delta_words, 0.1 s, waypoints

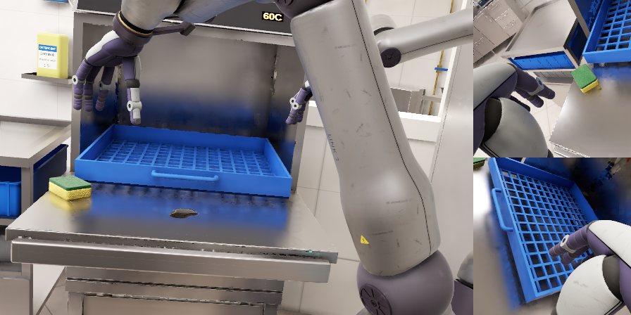R 205 174 1101, 0 100 0, -76 -1 66, 106, tips 16 -12 136, 28 115 137, 6 116 138, -18 116 134. L -208 147 842, 0 100 2, 76 1 -65, 106, tips 16 12 136, 28 -115 137, 6 -116 138, -18 -116 134. Camera 405, 3 24 97, 99 -11 0

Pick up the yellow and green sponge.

R right 32 up 14 away 7 tipaway 1 ccw 10 tipleft 3 L left 32 down 26 away 52 tipaway 5 ccw 13 tipleft 1
